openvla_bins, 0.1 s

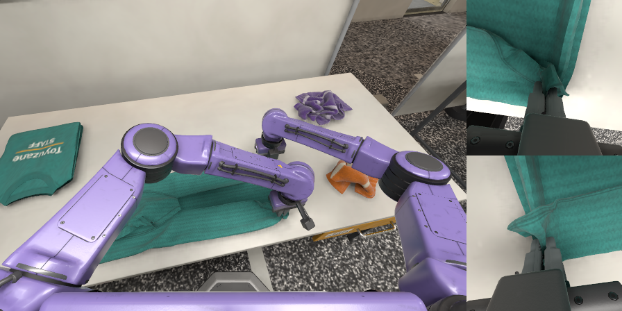R 126 24 773, 0 58 82, -98 16 -11, 8. L 155 181 662, 0 58 81, 98 -16 11, 6. Base. Head 0 54. Camera 1460, 0 -58 -81

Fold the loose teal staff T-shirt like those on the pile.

128 128 127 128 128 128 17 127 128 127 128 128 128 17 128 128 128 128 128
